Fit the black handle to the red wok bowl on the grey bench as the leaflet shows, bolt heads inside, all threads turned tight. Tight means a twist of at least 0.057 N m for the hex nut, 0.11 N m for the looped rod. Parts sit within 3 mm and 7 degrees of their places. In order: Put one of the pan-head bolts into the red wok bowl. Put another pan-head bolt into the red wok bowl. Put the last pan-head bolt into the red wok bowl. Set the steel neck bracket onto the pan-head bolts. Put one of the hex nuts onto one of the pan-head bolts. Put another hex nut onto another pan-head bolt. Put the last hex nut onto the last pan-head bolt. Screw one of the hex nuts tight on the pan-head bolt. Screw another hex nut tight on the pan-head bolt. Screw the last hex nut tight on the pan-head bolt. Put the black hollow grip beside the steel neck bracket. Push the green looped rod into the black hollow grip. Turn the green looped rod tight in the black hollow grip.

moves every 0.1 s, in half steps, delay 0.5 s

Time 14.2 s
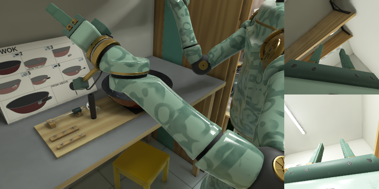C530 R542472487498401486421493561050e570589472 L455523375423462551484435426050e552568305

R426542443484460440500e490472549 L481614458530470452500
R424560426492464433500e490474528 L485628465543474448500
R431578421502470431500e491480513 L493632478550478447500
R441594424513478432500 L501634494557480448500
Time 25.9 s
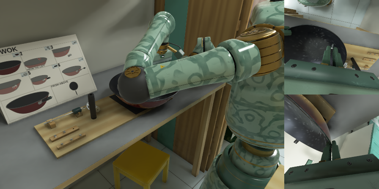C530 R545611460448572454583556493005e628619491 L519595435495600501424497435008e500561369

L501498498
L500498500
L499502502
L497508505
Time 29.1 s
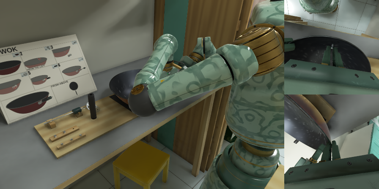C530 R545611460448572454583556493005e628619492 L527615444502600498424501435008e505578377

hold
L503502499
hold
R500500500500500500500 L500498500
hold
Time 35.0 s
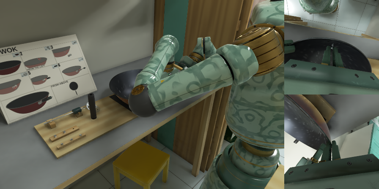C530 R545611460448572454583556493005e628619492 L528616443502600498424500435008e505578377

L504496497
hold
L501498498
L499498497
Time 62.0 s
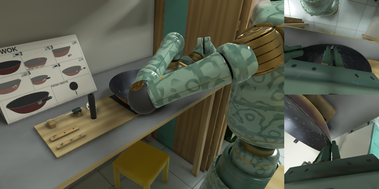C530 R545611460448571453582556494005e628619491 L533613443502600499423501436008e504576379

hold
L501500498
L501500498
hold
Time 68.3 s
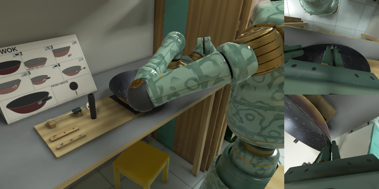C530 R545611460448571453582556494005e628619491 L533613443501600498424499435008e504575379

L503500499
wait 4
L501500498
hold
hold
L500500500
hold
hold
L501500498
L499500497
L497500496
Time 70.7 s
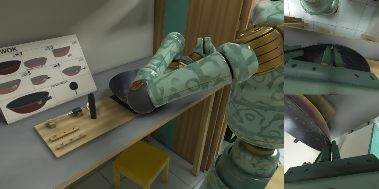C530 R545611459448571453582556494005e628619491 L533613442501600499424500436008e504576378

hold
L501498498
L500500500499498502500
L500502500
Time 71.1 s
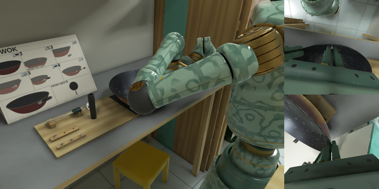C530 R545611460448571453582556494005e628619492 L533613442503600499423502437008e504576378

L498504499500500500500
L497504501
hold
L496502503
L496500503
L496496503500502500500
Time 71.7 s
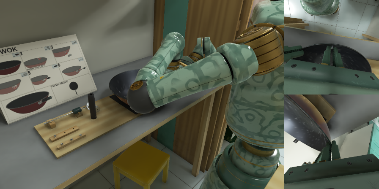C530 R545611460448571453582556494005e628619491 L533613442502600499423501436008e504576378

hold
hold
L502500501
L503500499
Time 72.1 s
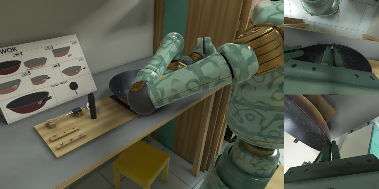C530 R545611460448571453582556494005e628619491 L533613443503600499423502436008e504576378

L501500498503500499500
L501500498
hold
hold
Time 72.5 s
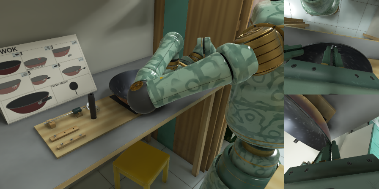C530 R545611460448571453582556494005e628619491 L532613443503600499422502437008e504576378

L501500498
hold
L501502498
hold
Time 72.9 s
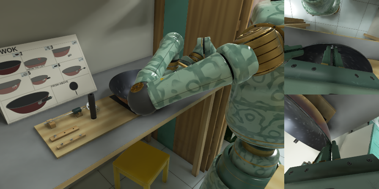C530 R545611460448571453582556494005e628619491 L533613443503600501422503437008e505577378

hold
L503500499500502500500
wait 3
L502500501
hold
L502502501
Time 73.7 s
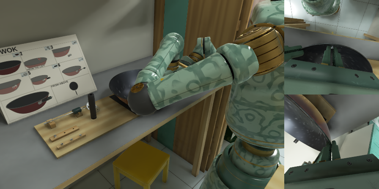C530 R545611460448571453582556494005e628619491 L533613443503600501422503437008e505577377

L501502503
L503504504
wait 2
L502500501
L501498498500498500500
hold
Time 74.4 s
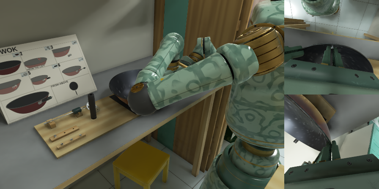C530 R545611460448571453582556494005e628619491 L533613443504600500422503438008e505577378

hold
L499496502499500502500
L496492503496498503500
L495482504496496503500
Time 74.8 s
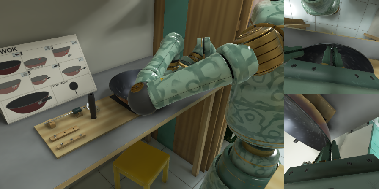C530 R545611460448572453583556494005e628619492 L533613443503600500422503438008e505577378

L497472501496496503500
L503460490
L509454482
L509462482
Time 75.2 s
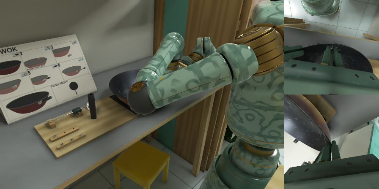C530 R545611460448572453582556494005e628619492 L533613443502600500422502437008e504576378

L507476488
hold
hold
hold
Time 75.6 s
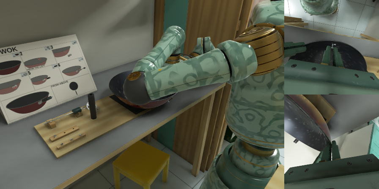C530 R545611460448571453582556494005e628619491 L532608443501600498424499435008e502570380

L499504502497500496500
L497508505494500495500
L493518510489498490500
L490528515485498485500
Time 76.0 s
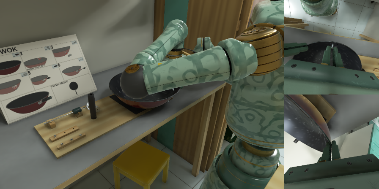C530 R545611460448571453582556494005e628619491 L534602440501600498424499435008e500564379

L488534519482498482500
L489536517484498483500
L493530510489498490500
L501520503
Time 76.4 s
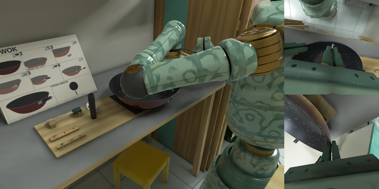C530 R545611460448571453582556494005e628619491 L533603441504600494424499435008e500565380

L503510499500500500500e506516501
hold
hold
hold
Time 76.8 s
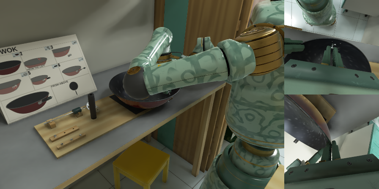C530 R545611460448571453582556494005e628619491 L531611444517597482425501434008e501568385

L503498499496500498500
L504498497494500495500
L505498498494502495500
L505498498494502495500
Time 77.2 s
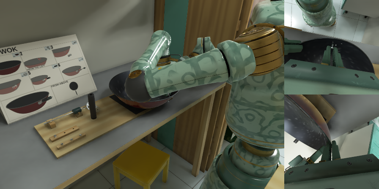C530 R545611460448571453582556494005e628619491 L531613444517597482425501434008e502571385

hold
L501500498
hold
hold
hold
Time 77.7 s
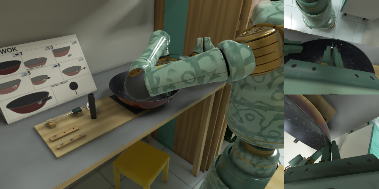C530 R545611460448571453582556494005e628619491 L531613444520595478425501434008e502570386

L501500498
hold
hold
L503498499
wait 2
L500500500
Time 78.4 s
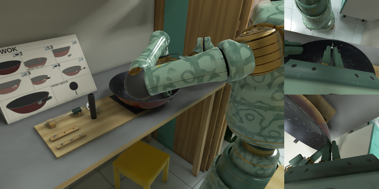C530 R545611460448571453582556494005e628619491 L532613444521595477425501434008e502570387

L500502500
hold
hold
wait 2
L501498498
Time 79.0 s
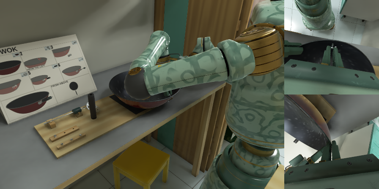C530 R545611460448571453582556494005e628619491 L532613443521595476425501434008e502569387

hold
hold
hold
hold
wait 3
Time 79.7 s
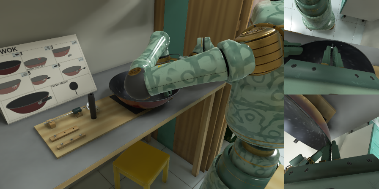C530 R545611460448571453582556494005e628619491 L532613443521595477425501434008e502570387

hold
hold
hold
L501500498
hold
L503500499
L503502499
L504502497
L502502496
R500500500500500500500 L499498502
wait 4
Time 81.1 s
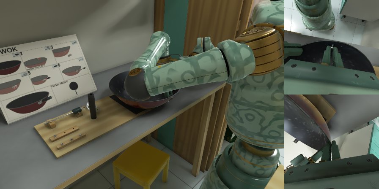C530 R545611460448571453582556494005e628619491 L533613443521595476424501434008e502570386

hold
L501500498
L501500498502500501500
L500498500504498505500
L500498500508498506500
L501498498508500506500
L502500496506500505500
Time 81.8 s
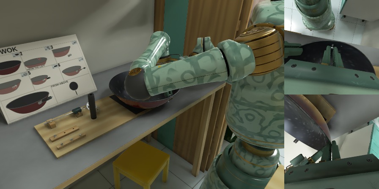C530 R545611460448571453582556494005e628619491 L532613443521595476424501434008e502570387

L502502496
L502502496502500501500
L504502497
hold
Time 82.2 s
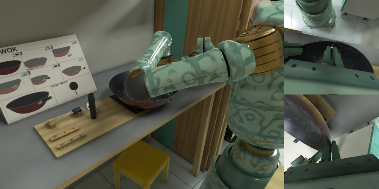C530 R545611460448571453582556494005e628619491 L532613443519596480425501434008e502570385

hold
L501500498
hold
hold
